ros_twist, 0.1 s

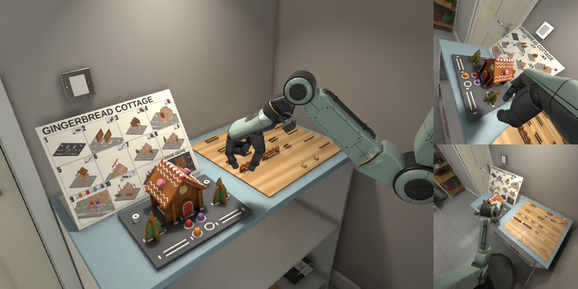R 400 350 141, 2 3 -100, 62 78 4, 13, tips 19 34 149, 20 78 150, 8 53 89, -13 49 79. Camera -253 689 631, 80 -32 -50, -39 -92 -4

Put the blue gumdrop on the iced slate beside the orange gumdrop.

twist: {linear: {x: 0.123, y: -0.177, z: -0.035}, angular: {x: -0.02, y: -0.01, z: -0.11}}
gripper: {position: 0.012}
thumb: {thumb_x: 0.000, thumb_y: 0.000, thumb_z: 0.000}
index: {index_x: 0.000, index_y: 0.000, index_z: 0.000}
middle: {middle_x: 0.000, middle_y: 0.000, middle_z: 0.000}
ring: {ring_x: 0.000, ring_y: 0.000, ring_z: 0.000}
